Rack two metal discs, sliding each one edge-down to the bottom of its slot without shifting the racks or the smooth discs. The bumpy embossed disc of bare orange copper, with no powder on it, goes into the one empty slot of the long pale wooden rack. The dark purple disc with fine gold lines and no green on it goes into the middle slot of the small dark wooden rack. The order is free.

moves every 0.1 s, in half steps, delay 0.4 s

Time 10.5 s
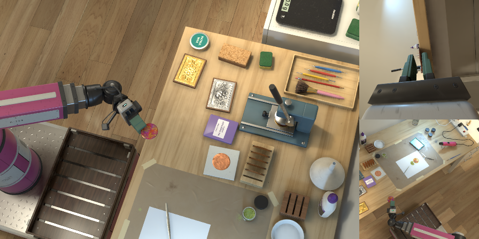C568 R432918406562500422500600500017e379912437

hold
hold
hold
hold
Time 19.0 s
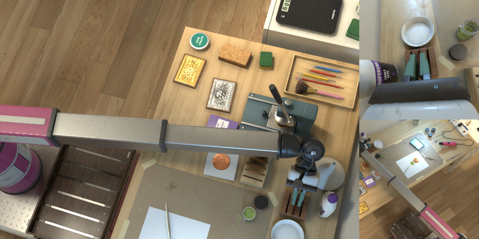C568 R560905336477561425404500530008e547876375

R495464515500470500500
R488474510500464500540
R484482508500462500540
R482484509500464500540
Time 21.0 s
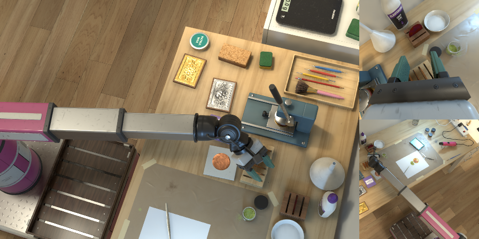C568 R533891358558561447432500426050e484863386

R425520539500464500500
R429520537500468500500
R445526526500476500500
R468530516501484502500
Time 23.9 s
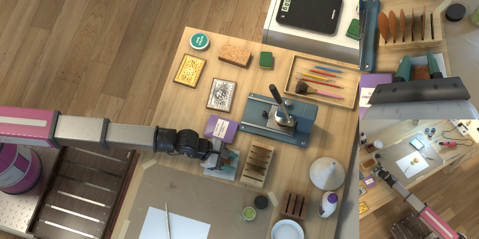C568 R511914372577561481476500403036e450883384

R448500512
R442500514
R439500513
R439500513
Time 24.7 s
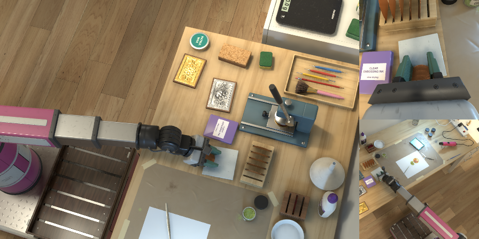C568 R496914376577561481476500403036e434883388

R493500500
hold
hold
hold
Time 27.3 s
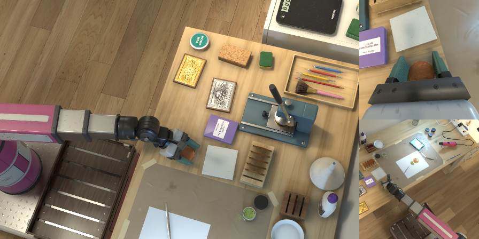C568 R476916381574560470462500408056e416885397

R435502528
R433502529
R435502528
R438502526
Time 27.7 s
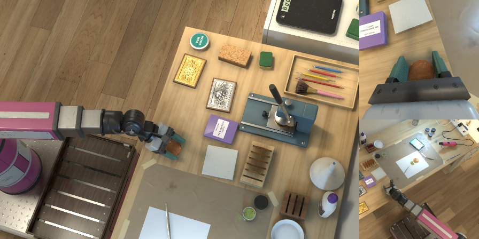C568 R463916386573560469461500408056e403885402

R449502521
R460502516
R475502509
hold
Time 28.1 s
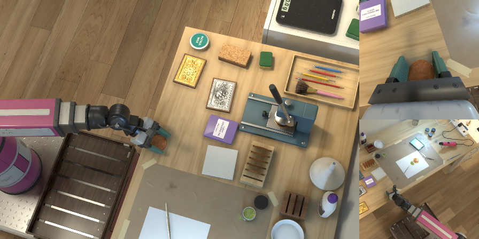C568 R450916392573560469461500408056e390885407

hold
hold
hold
R498486501503506501500
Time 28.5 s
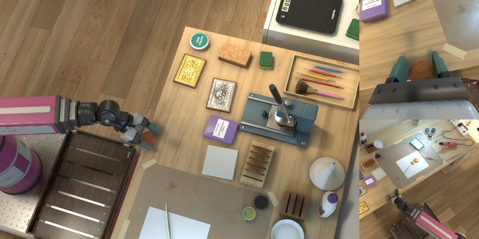C568 R442916395573560469461500408056e383885409

R497474499507514496500
R497476499510522489500
R497486499512528485500
R496490501512532482500
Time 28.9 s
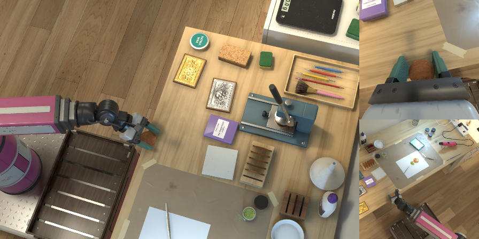C568 R442916395573560469461500408056e382885409

R494492499511532481500
R494492502510530479500
R492490503512530478470
R491490501512530478500
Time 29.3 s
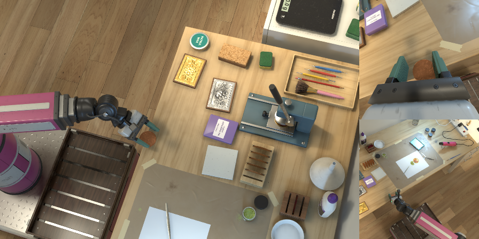C568 R441911395572557461446511417056e382883412

R491492501512528478500
R491494504512528478500
R491494504511528476500
R489496505511526473500
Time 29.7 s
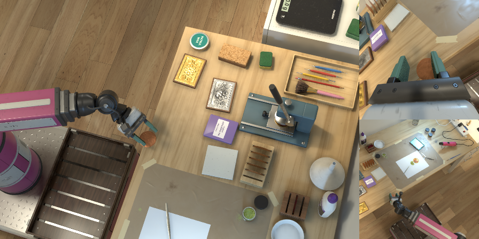C568 R440910396570550449431527432036e382884417

R489498505511524473500
R487500506511524473500
R487500506510524472500
R486498507509524470500
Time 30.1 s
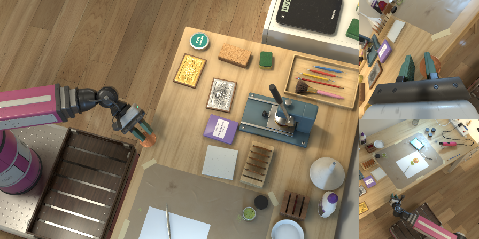C568 R438909397566543439425544450026e381886422

R486498507509522470500
R485500510509520470500
R485500510511518469500
R483500511510518467500
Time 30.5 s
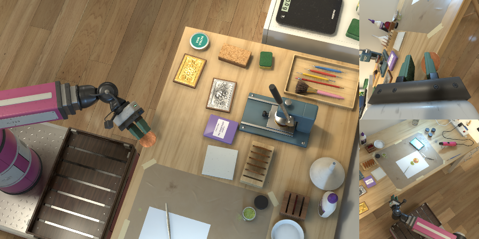C568 R435909398563534430429562467026e381889427

R481504510509516466500
R482510512507514467500
R483516511509512466500
R487520509507512464500
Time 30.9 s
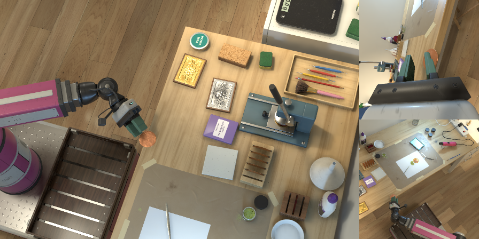C568 R431909400559526423441579481026e379893431

R487520506507510464500
R492520503507508464500
R497520499507506464500
R500522500507502464500
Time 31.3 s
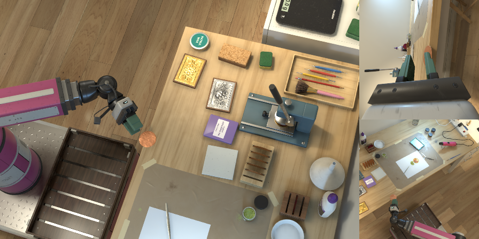C568 R428912403556515419462592491026e377899435

R500520500507502467500
R500512500505502478500
R502502499502500492500
hold
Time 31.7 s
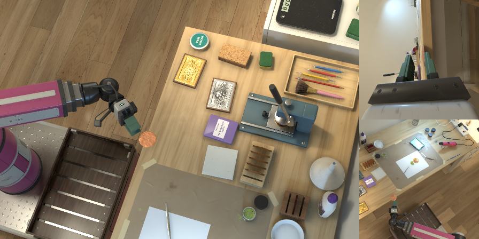C568 R426916403554505416487599497026e377907437

hold
R509500485501500502496
R519500471500500500490
R520498468500500500500
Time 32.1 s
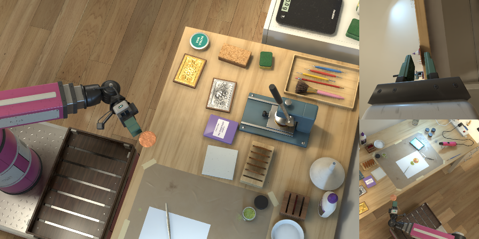C568 R426918404554499416501600499026e377912438

R513498477
R508498487
hold
hold
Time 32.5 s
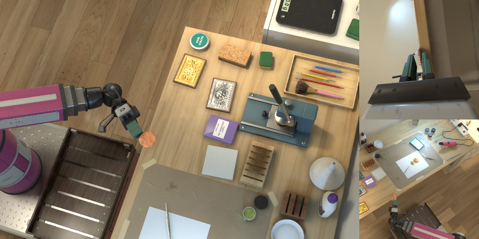C568 R429919400554499416501600499016e379912435

R499498498500500500484
hold
hold
hold
hold
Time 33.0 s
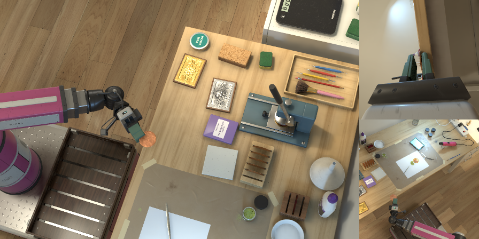C568 R430919398555500416500600500016e381912433

hold
R504470499498498504500
R511440498496496508500
R523424492492490513500
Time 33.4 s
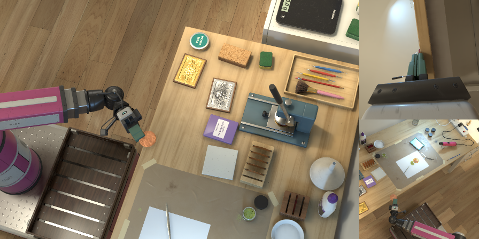C568 R430918398555499416500600500000e381912433

R536424486488486518500
R547436481485484522500
R557452477483482525500
R563464476483480528500
R563466476483480528500
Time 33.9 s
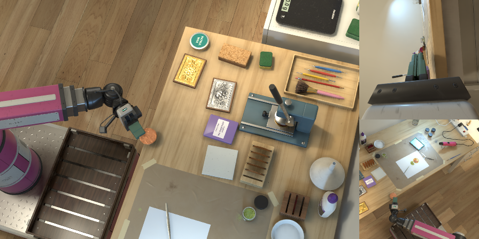C568 R432909397557500418495600496000e381904431

R561466477481480526500
R562468474483480525500
R563470476483480525500
R563472476481480526500
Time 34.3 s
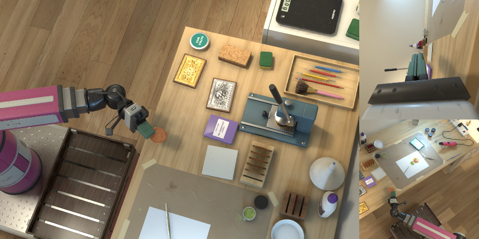C568 R444898393567503426478596484000e387894425

R562474474481480526500
R563474473483480528500
R563476473483480528500
R565478474483480525500
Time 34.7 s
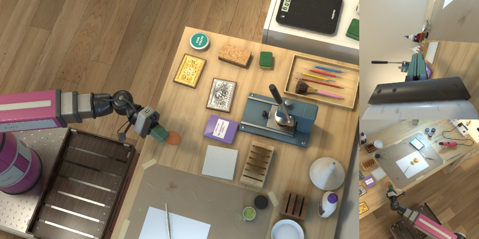C568 R457891388576508436464587468000e396886417

R563480473483482525500
R563480473481482526500
R563482473483480528500
R566484473483480528500
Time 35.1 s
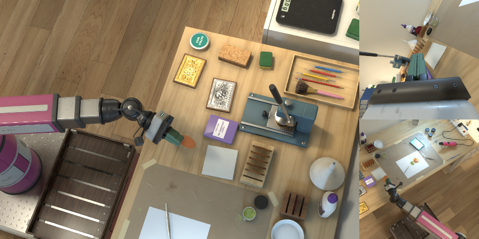C568 R470886382582517446453574451000e406878408

R565486472481480526500
R565488472481480526500
R565488472483480528500
R567490471483480528500
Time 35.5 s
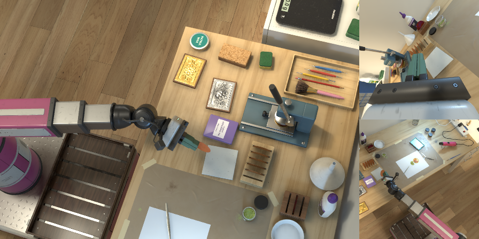C568 R484883377585527455448557436000e418871400

R565492472481480526500
R566492469481482526500
R566492469483482528500
R567496471483480528500
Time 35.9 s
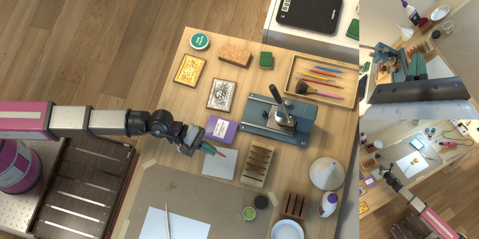C568 R498880371585539463449538423000e433864391

R565500472481480526500
R561506472483482525500
R540520481489488517500
R519532490
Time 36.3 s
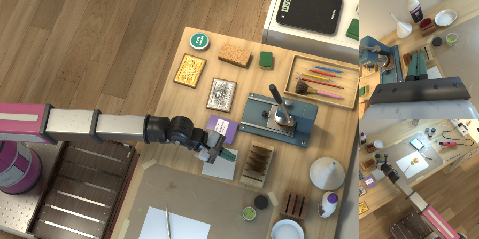C568 R512879365580551469455517412000e449857383

R505532497
R502522499500500500500
R500510500
hold
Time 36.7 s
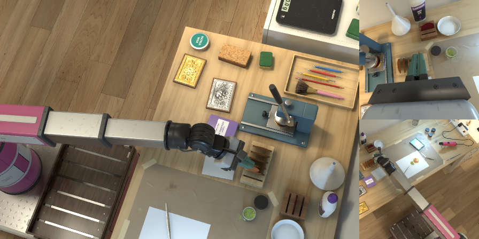C568 R524881360574561473465500406000e464854377

hold
hold
hold
R509518492506500498500
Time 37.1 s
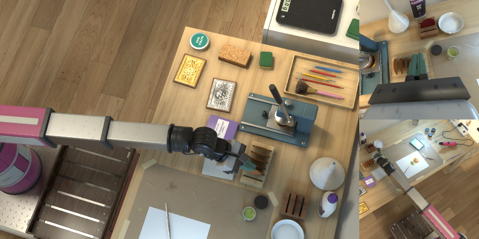C568 R525886360574561473466500406000e465859376

R516536487511498498500
R514544488509498499500
R504540495
R499528498
R499518498
R500510500
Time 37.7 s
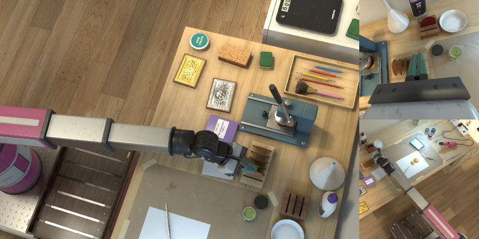C568 R526890358575561475466504406000e466862374

hold
hold
hold
R501500497
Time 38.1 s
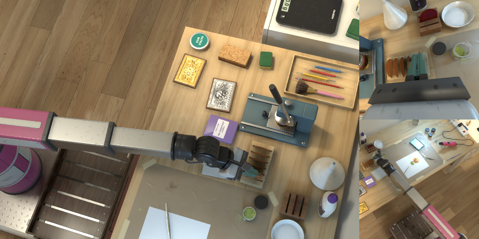C568 R527897358575562477466505406000e466868373

R501502497
R501506497500502500500
R502508499
R502508499
R500508500
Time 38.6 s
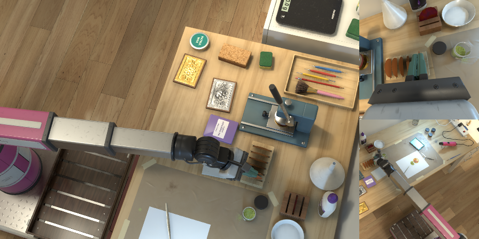C568 R527898358575562477466505406000e467869373

R500508500
R500510500
R499510498
R499510498
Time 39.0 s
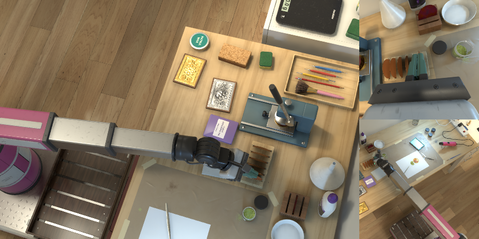C568 R527899358575562476466505406000e467870373

R500510500
R500510500
R500510500
R500508500
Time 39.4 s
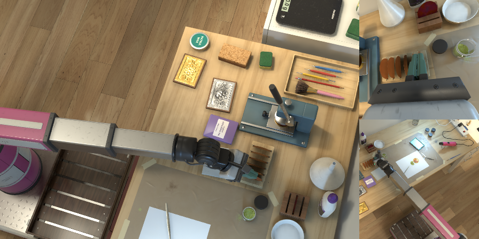C568 R527902358575562476466505406000e467872373

R500508500
R500498500
hold
hold
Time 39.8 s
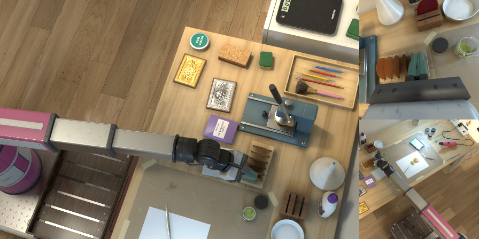C568 R527904358575562476466505406000e467874373

hold
hold
hold
R501498497500500500510
R501498497500500500508
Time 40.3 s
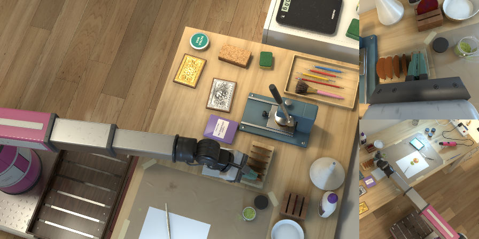C568 R527904358575562476466505406000e467875373

R500498500
hold
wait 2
R488480503
R474458505
